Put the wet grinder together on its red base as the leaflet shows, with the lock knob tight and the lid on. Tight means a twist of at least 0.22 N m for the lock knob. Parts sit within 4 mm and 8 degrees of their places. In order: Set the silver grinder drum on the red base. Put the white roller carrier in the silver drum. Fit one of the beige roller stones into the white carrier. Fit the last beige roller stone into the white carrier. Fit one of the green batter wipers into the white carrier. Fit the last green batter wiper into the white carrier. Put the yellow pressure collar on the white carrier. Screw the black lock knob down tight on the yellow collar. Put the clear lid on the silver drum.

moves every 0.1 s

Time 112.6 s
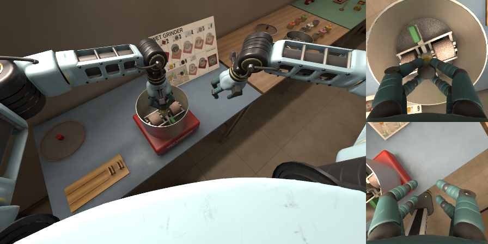C562 R533609340494595529600505504034t518475631i519525631m481525631r481475631e605552290 L472621334500600500403500474011t519513629i519486630m481487630r481513630e412552288

L499506499500495500500
L499505499
L499502499
hold
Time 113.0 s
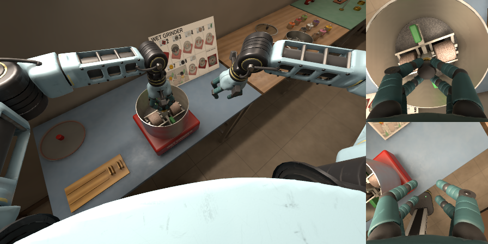C562 R533609340494595529600505504034t518475631i519525631m481525631r481475631e604552290 L472623334500600500405500470011t519513630i519486630m481487630r481513630e412552289

hold
L499501499500503500500t499487495i501523488m501523488r501476488
L499501499500508500500t499489496i501520490m501520490r501479490
L499501499500519500500t499491496i501519491m501518491r501481491
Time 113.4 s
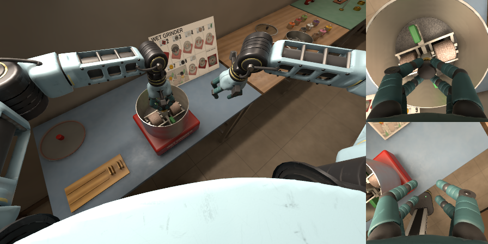C562 R533609340494595529600505504034t518475631i519525631m481525631r481475631e604552290 L472623335500600500403500474011t519514630i519486630m481487630r481513630e412552289

L499502499500532500500t499491497i501517492m501517492r501482492
L499502499500549499500t499492497i501516493m501516493r501483492
L499502499500562500500i501515494m501515494r501484493
L499502499500571500500t500493498i501515494m501514494r501484493
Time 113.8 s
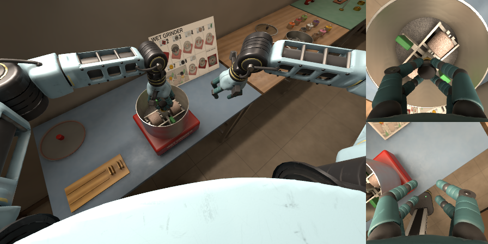C562 R533609340494595529600505504034t518475631i519525631m481525631r481475631e604552290 L472623335500600500404500526012t518514630i519486630m481486630r481513630e412553289

L499502499500575500500i501514494m501514494r501485494
L499502499500576500500i501514494m501514494r501485494
L498502499500577500500i501514494m501514494r501485494e500498500
L498502499500577500500i501514494m501513494r501485494
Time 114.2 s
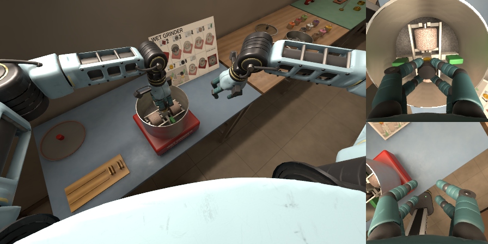C562 R533609340494595529600505504034t518475631i519525631m481525631r481475631e604552290 L472623335500600500446500584012t519514630i519486630m481486630r481513630e412553289

L498502499500577500500i501514494m501513494r501485494
L498502499500577500500i501514494m501514494r501485494
L498502499500577500500i501514494m501514494r501485494
L498502499500577500500i501514494m501514494r501485494
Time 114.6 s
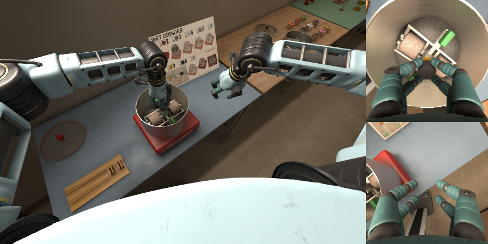C562 R533609340494595529600505504034t518475631i519525631m481525631r481475631e604552290 L472623335500600500537500593012t519514630i519485630m481486630r481513630e412553289

L498502499500577500500i501514494m501513494r501485494
L498502499500577500500i501514494m501513494r501485494
L498502499500577500500i501514494m501513494r501485494
L498502499500577500500i501514494m501513494r501485494
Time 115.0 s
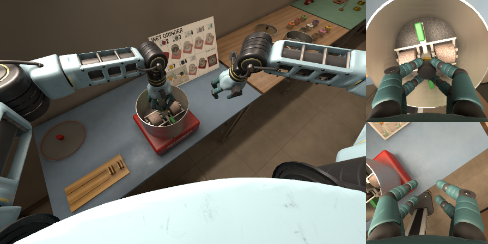C562 R533609340494595529600505504034t518475631i519525631m481525631r481475631e604552290 L472623335500600500590500543012t519514630i519485630m481486630r481513630e412554289

L498502500500577500500i501514495m501513495r501485494
L498502500500577500500i501514495m501513495r501485494
L498502500500577500500i501514495m501513495r501485494
L498502500500577500500i501514494m501513494r501485494
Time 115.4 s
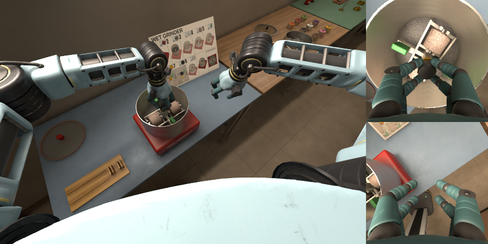C562 R533609340494595529600505504034t518475631i519525631m481525631r481475631e604552290 L472623335500600500588500452012t519514630i519486630m481486630r481513631e412554289

L499502500500577500500i501514494m501513495r502485494
L499502500500577500500i502514494m502513495r502485494
L499502500500577500500i502514495m502513495r502485494
L499502500500577500500i502514495m502513495r502485494e502498501
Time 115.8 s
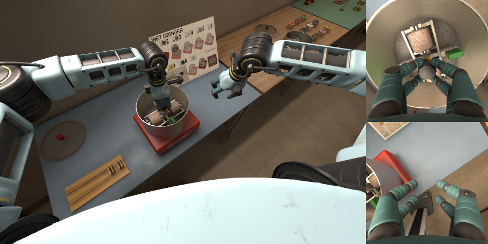C562 R533609340494595529600505504034t518475631i519525631m481525631r481475631e604552290 L472623335500600500522500402012t519514630i519486630m481486630r481513631e412555289

L499502499500577500500t499493498i502514495m502513495r502485494
L499502499500577500500i502514494m502513495r502485494
L499502499500573500500i502514494m502513495r502485494
L499502499500553500500i502514494m502513494r502485493
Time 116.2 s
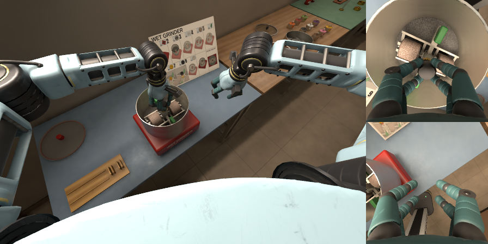C562 R533609340494595529600505504034t518475631i519525631m481525631r481475631e605552290 L472623335500600500443500417012t519514630i519486630m481486630r481513631e412554289

L499502499500531500500i502514494m502513494r502485493
Li502514494m502513494r502485493
Li502514494m502513494r502485493
Li502513494m502513495r502485494
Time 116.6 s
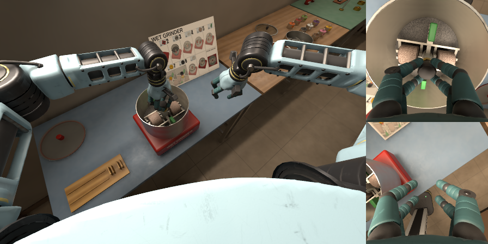C562 R533609340494595529600505504034t518475631i519525631m481525631r481475631e605552290 L472623335500600500430500429012t519514630i519486630m481486630r481513630e412554289

Li502513494m502513495r502485494
L499500499500500500500i502513494m502513495r502485494
Li502514495m502513495r502485494
Li502514495m502513495r502485494
Li502514495m502513495r502485494
L499500499i502514494m502513494r502485493
Li502514494m502513494r502485494
Li502514494m502513494r502485494
Li502514494m502513495r502485494
Li502514494m502513495r502485494
Li502514494m502513495r502485494
Li502514494m502513495r502485494
Li502514494m502513495r502485494
Lt499494498i501511496m501511496r501488496
L499501499500497500500t500498499i501504498m501504498r501495498
L499502499500493500500t500501500i500499500m500499500r500501500
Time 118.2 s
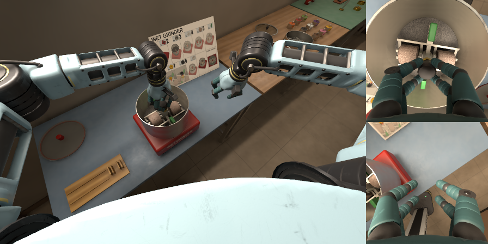C562 R533609340494595529600505504034t518475631i519525631m481525631r481475631e605552290 L472623334500600500431500428014t519515630i519485630m481485630r481514631e412554289

L499502499500482500500t500503500i500497500m500497500r500503500
L499502499500470500500t500505500i500495500m500496500r500505500
L499502499500453500500t500508500i500491500m500491500r500510500
L499500499501440500500t500509500i500491500m500491500r500511500
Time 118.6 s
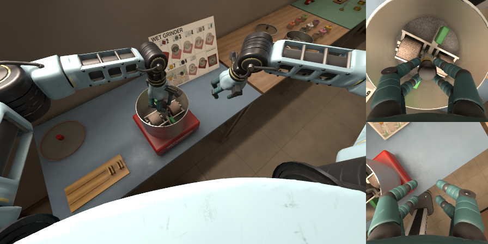C562 R533609340494595529600505504034t518475631i519525631m481525631r481475631e605552290 L472623334500600499461499408026t519521630i519479630m481479630r481520631e412554288

L499499499501431500500t500505501i500494501m500495501r500506501
L499499498501427500500i500498501
L499499498500425500500t500499500
L499500498500424500500t500499500i500501500r500499500
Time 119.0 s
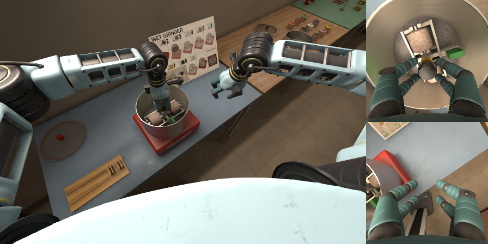C562 R533609340494595529600505504034t518475631i519525631m481525631r481475631e605552290 L472623334500600500539500408033t519525631i519475631m481476631r481525632e412554289

L499500499500424500500
L499500499500424500500
L499499499501424500500e500496500
L500499498501424500500
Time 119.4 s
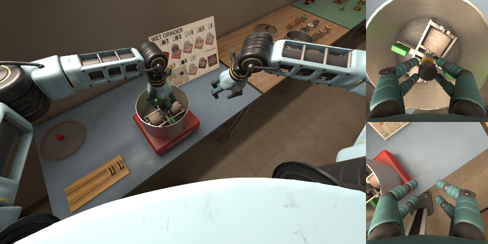C562 R533609340494595529600505504034t518475631i519525631m481525631r481475631e605552289 L472623334500600500595500469032t519524631i519476631m481476631r481524631e412554288

L500499498501424500500
L499499498500424500500
L499500499500424500500
L499500499500424500500
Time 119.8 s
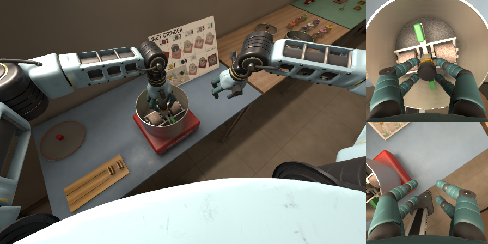C562 R533608340494595529600505504034t518475631i519525631m481525631r481475631e605552290 L472623334500600500591500541032t519524631i519476631m481476631r481524631e412553289

L499500499500424500500
L499499498500424500500
L499499498500424500500
L499499498500425500500
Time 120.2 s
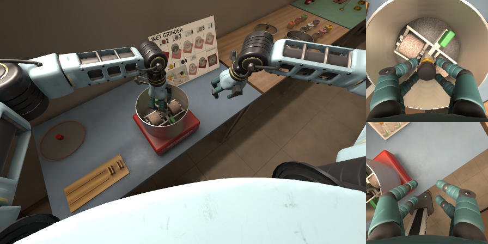C562 R533608340494595529600505504034t518475631i519525631m481525631r481475631e605552290 L472623334500600500519500598032t519524631i519476631m481476631r481524631e412553288

L499500499500425500500
L499500499500424500500
L499500499500424500500
L499499498500424500500e501496501
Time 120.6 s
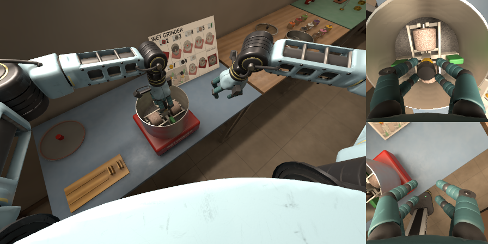C562 R533608340494595529600505504034t518475631i519525631m481525631r481475631e605552290 L472623334500600500440500580032t519524631i519476631m481476631r481524631e412553288

L499499498500424500500
L499499498500424500500
L500499499500424500500
L499500499500427500500
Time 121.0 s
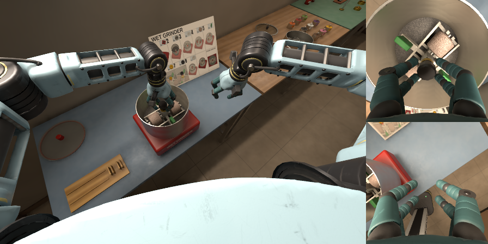C562 R533609340494595529600505504034t518475631i519525631m481525631r481475631e605552290 L472623334500600500400500508032t519524631i519476631m481476631r481524631e412552289

L499500499500446500500
L499500499501468500500
hold
hold
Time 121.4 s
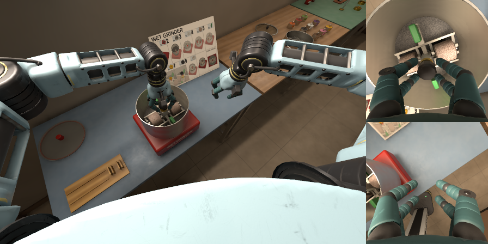C562 R533609340494595529600505504034t518475631i519525631m481525631r481475631e605552290 L472623334500600500404500471032t519524631i519476631m481476631r481524631e412552289

hold
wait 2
L499499498500504500500t500495500i500505500m500505500r500494500
L499499498500509500500
L499499498500519500500t500495500i500505500m500505500r500494500
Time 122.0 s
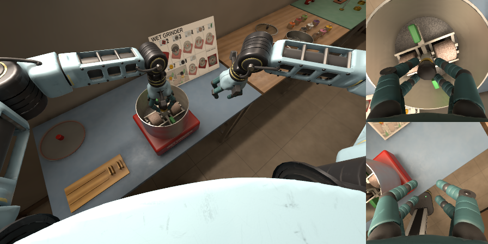C562 R533609340494595529600505504034t518475631i519525631m481525631r481475631e605552290 L472623334500600500404500473026t519521631i519478631m481479631r481521631e412552288

L499499498500531500500t500495500i500505500m500505500r500494500
L499500498500548500500t500495500i500505500m500505500r500494500
L499500498500562500500t500495500i500505500m500505500r500494500
L499500498500570500500t500495500i500502500m500502500r500494500
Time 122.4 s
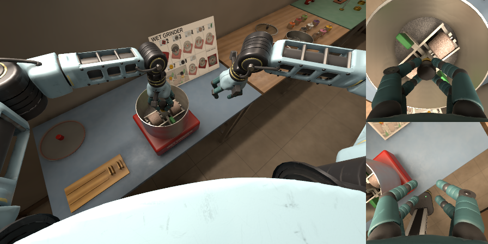C562 R533609340494595529600505504034t518475631i519525631m481525631r481475631e605552290 L472623334500600500400500509017t519516631i519482631m481483631r481516632e412552288

L499500498500574500500t500498499i500504499m500504499r500495498
L500500498500575500500t500495497i500511496m500510496r500489495
L500500498500576500500t500491496i500517493m500517493r500483492
L499500498500576500500t500491496i500517493m500517493r500483492
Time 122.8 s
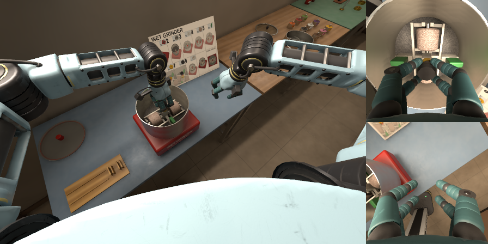C562 R533609339494595529600505504034t518475631i519525631m481525631r481475631e605552289 L472623334500600500447500585013t519514630i519484631m481485631r481514631e412553288

L499499498500576500500
L499499498500576500500i500515494m500514494
L499499498500576500500
L499499498500576500500
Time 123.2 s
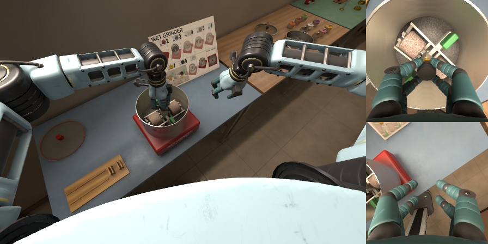C562 R533609339494595529600505504034t518475631i519525631m481525631r481475631e604552289 L472623334500600499528500596012t519513630i519485631m481486631r481514631e412554288

L498499498501576500500e500498500
L498499498501576500500
L498499498501576500500
L498499499500576500500
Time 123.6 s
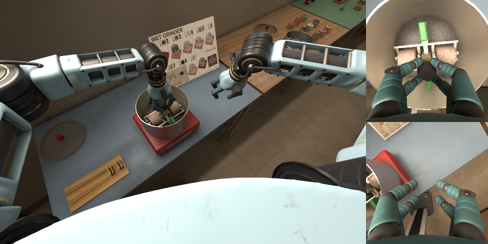C562 R533609339494595529600505504034t518475631i519525631m481525631r481475631e604552289 L472624334500600500590500543012t519513630i519485631m481486631r481514631e412554288

L498499499500576500500
L498499499500576500500
L498499499500576500500
L498499499500576500500
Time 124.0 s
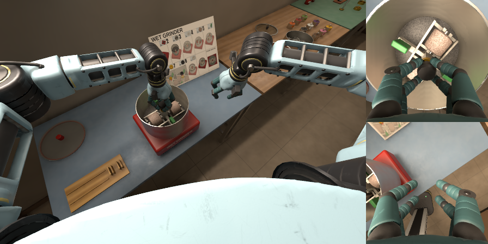C562 R533609340494595529600505504034t518475631i519525631m481525631r481475631e604552290 L472624334500600500592500460012t519513630i519485631m481486631r481514631e412554288

L498499499500576500500
L498499499500576500500
L499499499500576499500
L499499499500576499500
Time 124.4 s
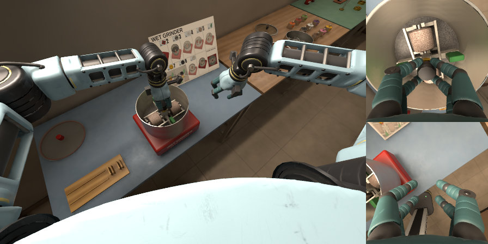C562 R533609340494595529600505504034t518475631i519525631m481525631r481475631e604552290 L472624334499600500531500405012t519513630i519485631m481486631r481514631e412555288

L499499499500576499500
L499499499500576500500
L499499499500573500500
L499499499500553500500
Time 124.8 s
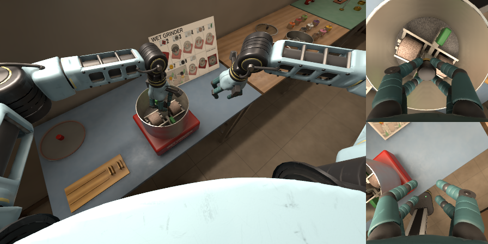C562 R533609340494595529600505504034t518475631i519525631m481525631r481475631e605552290 L472624334500600500459500409012t519513630i519485631m481486631r481514631e412555288

L499499499500530500500
hold
Lt499494498i500513495m500512495r500485494
Lt499496499i501510496m501510496r501488495
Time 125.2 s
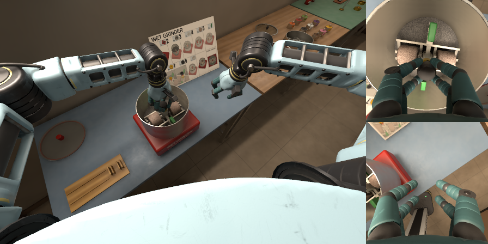C562 R533609340494595529600505504034t518475631i519525631m481525631r481475631e605552290 L472624334500600500429500429012t519513630i519485631m481486631r481514631e412555288

hold
L499499499500498500500t500498499i500505498m500505498r500494497
L499499499500495500500t500499500i500501500m500501500r500499500
L499499499500487500500t500501500i500498500m500498500r500502500
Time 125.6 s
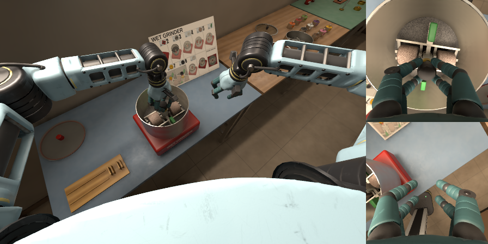C562 R533609340494595529600505504034t518475631i519525631m481525631r481475631e605552290 L472624334500600500431499428014t519514631i519484631m481485631r481515631e412555288

L499499499501476500500t500503500i500496500m500496500r500504500e500497500
L499499499501460500500t500508500i500491500m500492500r500510500
L499499498501445500500t500510500i500490500m500492500r500510500
L499499498500434499500t500507500i500494500m500494500r500506500
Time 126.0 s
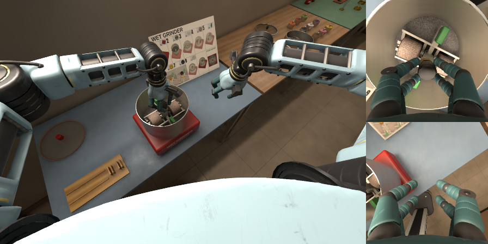C562 R533608340494595529600505504034t518475631i519525631m481525631r481475631e605552290 L472623334499600500462500408028t519522631i519477631m481479631r481522631e412554288

L499500498500428499500t500503500i500498500
L499500498500425500500i500501500
L499499499500424500500
L499499499500424500500
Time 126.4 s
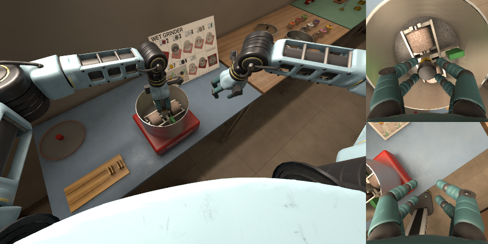C562 R533608340494595529600505504034t518475631i519525631m481525631r481475631e605552290 L472623334500600500531500405033t519525631i519475631m481476631r481525631e412554288

L499499499500424500500
L499500498500424500500e502497501
L499500498501424500500
L499499498501424500500
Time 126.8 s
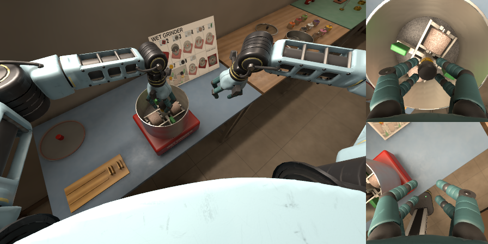C562 R533609340494595529600505504034t518475631i519525631m481525631r481475631e605552290 L472623334500600500596500470033t519525631i519476631m481476631r481525631e412554288

L499499498500424500500
L499499499500424500500
L499500499500424500500
L500500499500424500500
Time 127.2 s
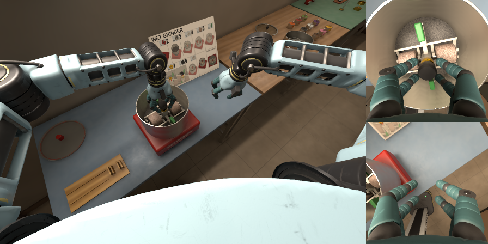C562 R533609340494595529600505504034t518475631i519525631m481525631r481475631e605552290 L472623334500600500585500552033t519525631i519476631m481476631r481525631e412554288

L499500499500424500500
L499499498500424500500
L499499498500424500500
L499499498500424500500
